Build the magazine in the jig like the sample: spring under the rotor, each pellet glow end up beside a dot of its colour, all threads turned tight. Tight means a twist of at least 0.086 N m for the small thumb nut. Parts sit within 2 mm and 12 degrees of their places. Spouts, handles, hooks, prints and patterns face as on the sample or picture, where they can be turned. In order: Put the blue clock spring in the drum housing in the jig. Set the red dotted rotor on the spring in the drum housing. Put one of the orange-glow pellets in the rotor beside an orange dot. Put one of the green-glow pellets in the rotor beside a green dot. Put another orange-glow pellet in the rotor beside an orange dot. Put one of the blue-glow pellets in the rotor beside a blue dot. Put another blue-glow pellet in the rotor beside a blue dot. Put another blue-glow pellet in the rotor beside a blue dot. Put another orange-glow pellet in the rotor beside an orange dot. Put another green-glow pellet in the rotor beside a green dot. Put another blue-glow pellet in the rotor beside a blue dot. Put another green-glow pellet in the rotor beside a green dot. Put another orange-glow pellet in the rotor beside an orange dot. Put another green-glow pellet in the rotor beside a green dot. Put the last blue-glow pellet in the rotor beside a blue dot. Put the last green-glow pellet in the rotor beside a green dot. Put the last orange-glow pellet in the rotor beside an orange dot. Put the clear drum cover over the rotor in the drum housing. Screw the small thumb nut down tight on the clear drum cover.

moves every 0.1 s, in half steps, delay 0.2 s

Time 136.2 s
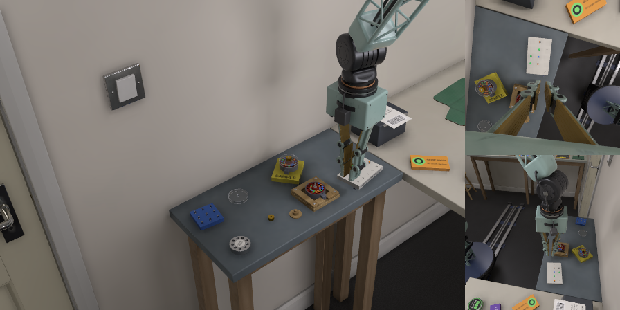C537 R562731529499600500568500427014e590559456

R500520500
R499510499
hold
hold
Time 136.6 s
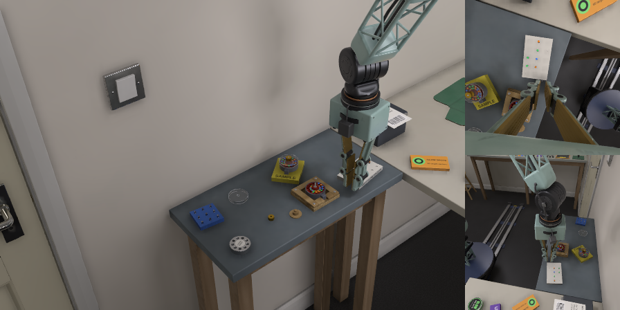C537 R564740529500600500571500430014e590564460

R500500500
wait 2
R499502499
R499504499
R499506499
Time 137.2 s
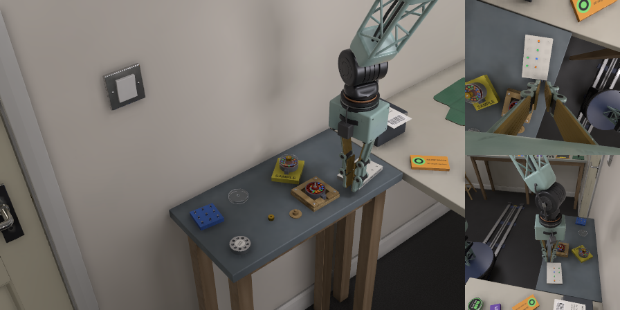C537 R564741529500600500571500429014e589564460

R499508499
R499512499
R500512500
R501510501
